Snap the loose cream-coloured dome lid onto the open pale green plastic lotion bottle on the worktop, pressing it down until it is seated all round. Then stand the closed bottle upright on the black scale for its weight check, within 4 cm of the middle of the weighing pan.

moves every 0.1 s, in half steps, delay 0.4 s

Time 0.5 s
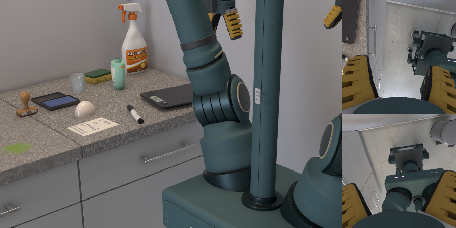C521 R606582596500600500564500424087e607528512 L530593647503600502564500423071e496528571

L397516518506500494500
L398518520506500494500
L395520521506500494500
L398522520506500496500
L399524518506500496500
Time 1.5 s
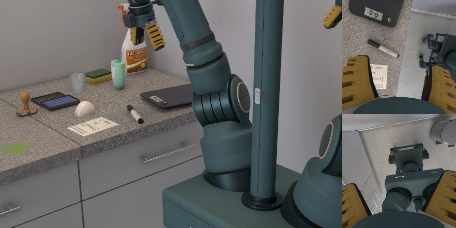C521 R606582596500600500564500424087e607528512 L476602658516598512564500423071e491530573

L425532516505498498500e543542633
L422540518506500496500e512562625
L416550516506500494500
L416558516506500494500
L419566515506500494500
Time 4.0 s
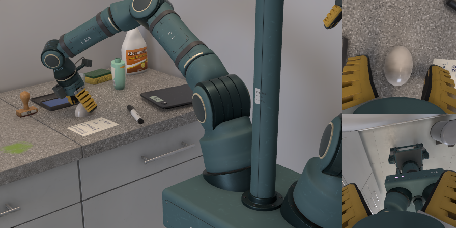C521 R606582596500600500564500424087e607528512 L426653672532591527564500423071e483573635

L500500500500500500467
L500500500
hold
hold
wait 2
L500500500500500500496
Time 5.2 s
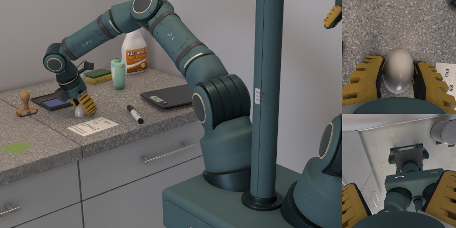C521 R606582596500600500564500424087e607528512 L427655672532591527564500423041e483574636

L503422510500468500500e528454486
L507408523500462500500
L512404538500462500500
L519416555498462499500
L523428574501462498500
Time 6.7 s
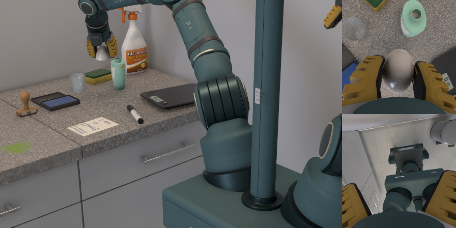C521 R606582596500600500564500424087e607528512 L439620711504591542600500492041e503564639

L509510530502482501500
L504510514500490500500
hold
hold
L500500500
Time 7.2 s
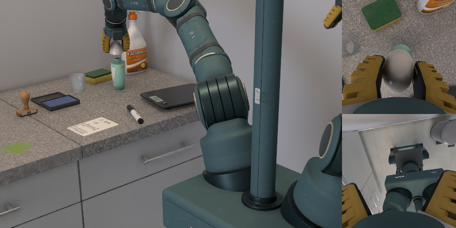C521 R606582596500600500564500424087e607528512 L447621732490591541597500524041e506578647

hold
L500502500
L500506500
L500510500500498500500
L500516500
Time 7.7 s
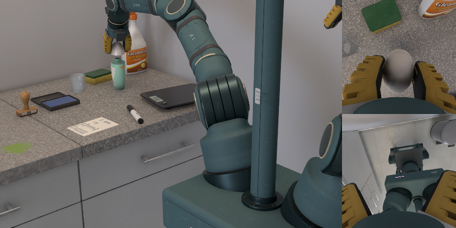C521 R606582596500600500564500424087e607528512 L447623734488591540596500528041e505580648

L499516502
L499514502
L500514500500500500490
L501514498
L500512500
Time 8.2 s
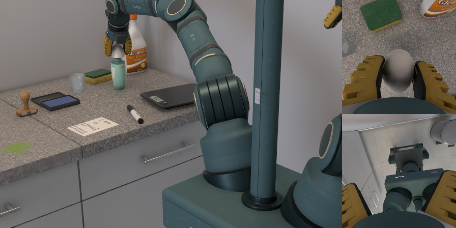C521 R606582596500600500564500424087e607528512 L447625734488591540596500529041e506581648

L500506500500500500490
L500502500500500500490
L500500500500500500490
L500500500500500500490
hold
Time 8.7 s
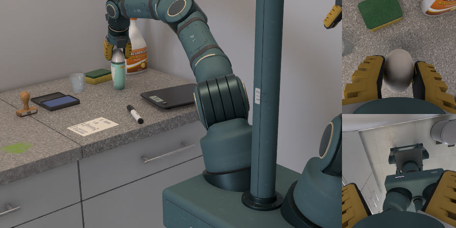C521 R606582596500600500564500424087e607528512 L447629734488591540596500529040e506582649

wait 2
L500502500
L500506500
L500510500
L500512500
L500512500
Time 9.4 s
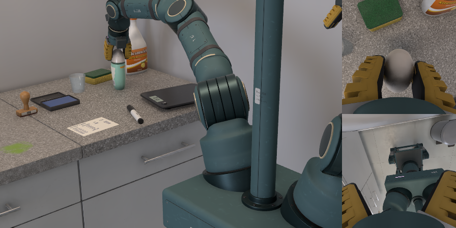C521 R606582596500600500564500424087e607528512 L447629734488591540596500529039e506582649

L500516500
L500522500
L500526500e506514506
L500530500
L499534502
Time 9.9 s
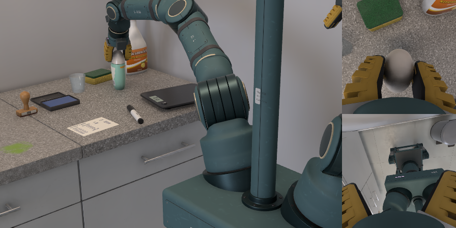C521 R606582596500600500564500424087e607528512 L447630734488591541596500529039e507582649

L499502502498500499500
L499502502
L499504504500500500490
L500504500500500500490
L500504500500500500490
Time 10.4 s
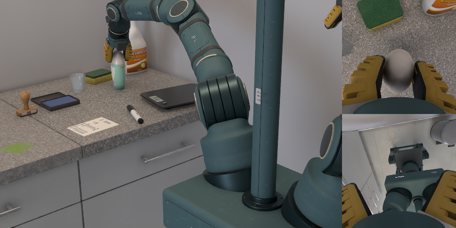C521 R606582595500600500564500424087e607528512 L447630734487590541596500529040e507583650

hold
L503498499
L503480497
L513462494
L536446483
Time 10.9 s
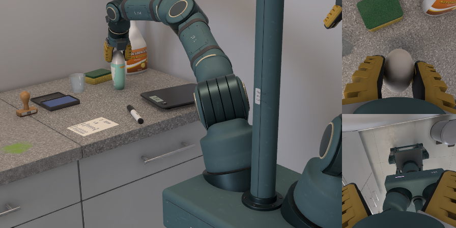C521 R606582596500600500564500424087e607528512 L447630734487590541596500529040e507583649

L561446470
L581458460
L592474453498500499500e589426463
L595486450e587432456
L595492450e580438451
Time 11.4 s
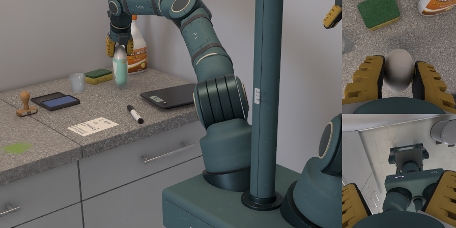C521 R606582596500600500564500424087e607528512 L451624733488590541596500529039e511577648

L598496449e575444447
L598498449e571452446
L597502451e567460445
L591508455e562468449
L582514458e555478456
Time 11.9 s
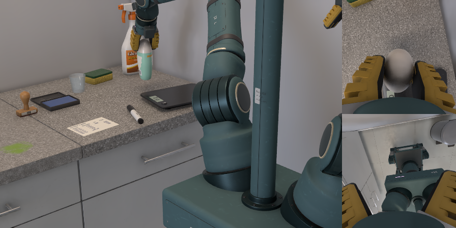C521 R606582596500600500564500424087e607527512 L474617720488590541596500529039e533557636

L563520469
L538526481
L518524491
L505520498
L503514499
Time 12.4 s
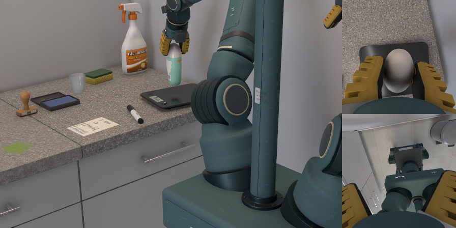C521 R606582596500600500564500424087e607527512 L498619708488591541596500529039e550547622

L500512500
L500508500
hold
hold
hold
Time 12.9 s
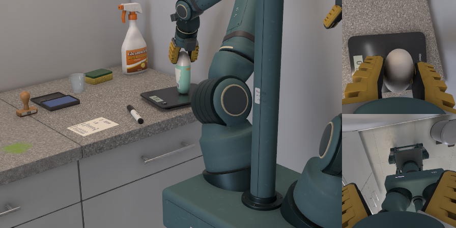C521 R606582596500600500564500424087e607527512 L504625705488591540596500529039e553547621

L500500500
hold
hold
hold
L500498500
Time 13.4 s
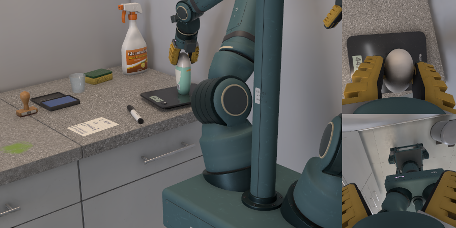C521 R606582596500600500564500424087e607527512 L504626705488591541596500529039e553547621

hold
hold
hold
L500500500500500500529
hold
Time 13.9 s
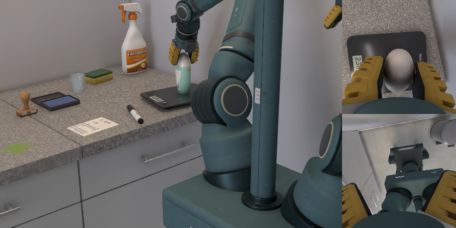C521 R606582596500600500564500424087e607527512 L504626705488591540596500529039e553547621

hold
hold
L500498500500500500506
L501486496
L501470490500500500516
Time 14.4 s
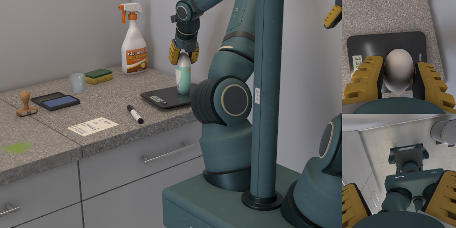C521 R606582596500600500564500424087e607527512 L504626705488591540596500529045e553547621

L503450484
L506434481
L506428481
L506432483e515486469
L505446487e514492477
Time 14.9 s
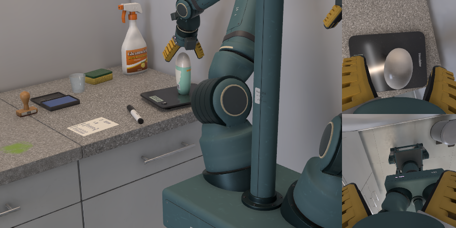C521 R606582596500600500564500424087e607527512 L504623704488591540596500529085e553546619

L503466491
L501484496
hold
hold
hold
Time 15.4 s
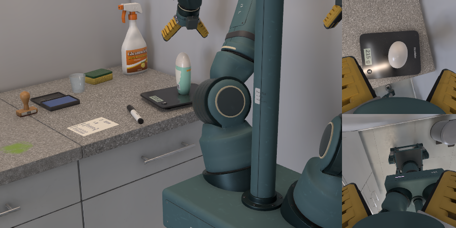C521 R606582596500600500564500424087e607528512 L505605699488591540596500529087e556541611

hold
hold
hold
hold
hold
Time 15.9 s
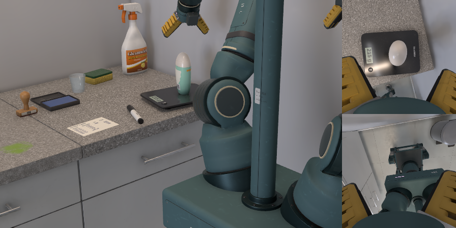C521 R606582596500600500564500424087e607528512 L506603699488591540596500529087e556541610

hold
hold
hold
hold
hold
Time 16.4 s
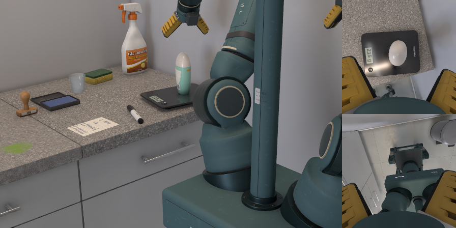C521 R606582596500600500564500424087e607528512 L506603699488591540596500529087e556541610

done
